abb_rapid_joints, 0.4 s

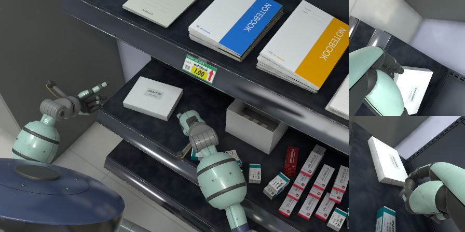R joints 41 11 -47 89 -152 56 174, 617 47 104, 35 6 -94, 57 78 26, 0, tips 33 78 95, 29 110 121, 6 40 64, -10 38 59. L joints 7 29 9 109 38 -64 145, 601 371 160, 90 -43 -5, -11 -35 93, 71, tips 15 12 123, 15 -105 124, 6 -44 74, -10 -40 66. Torso joints 56. Camera -107 -348 1250, 52 33 -79, 47 -88 -6
T_ROB_R: MoveAbsJ [40.8,11.3,-47.2,89.4,-151.9,55.7,173.7], vmax, fine, tool0;
T_ROB_R: g_MoveTo 0.0;
T_ROB_R: Set_thumb [33.1,78.3,94.9];
T_ROB_R: Set_index [28.9,109.8,121.4];
T_ROB_R: Set_middle [5.6,40.2,63.7];
T_ROB_R: Set_ring [-10.3,37.9,58.8];
T_ROB_L: MoveAbsJ [7.2,28.7,9.0,109.0,37.5,-64.5,145.5], vmax, fine, tool0;
T_ROB_L: g_MoveTo 71.3;
T_ROB_L: Set_thumb [14.6,11.8,122.7];
T_ROB_L: Set_index [14.6,-105.2,123.7];
T_ROB_L: Set_middle [6.3,-43.8,74.4];
T_ROB_L: Set_ring [-10.2,-40.1,66.0];
Set_torso [56.3];

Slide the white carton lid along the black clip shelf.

Stop;
